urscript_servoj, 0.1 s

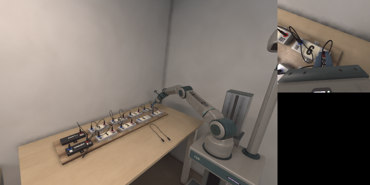R joints 110 66 -8 47 48 53 -81, -143 -759 66, 32 -52 -79, -84 -54 1, 10. Torso joints 515. Base. Camera 912 184 646, -63 -71 -30, -76 65 4
servoj([1.9231, 1.1597, -0.1340, 0.8177, 0.8429, 0.9198, -1.4064])
rq_move(231)
set_torso([0.515])
set_base([0.000, 0.000, 0.0000])

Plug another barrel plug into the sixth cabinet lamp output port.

servoj([1.9209, 1.1896, -0.1373, 0.7997, 0.8360, 0.9179, -1.4003])
rq_move(254)
set_base([0.000, 0.000, -0.0001])
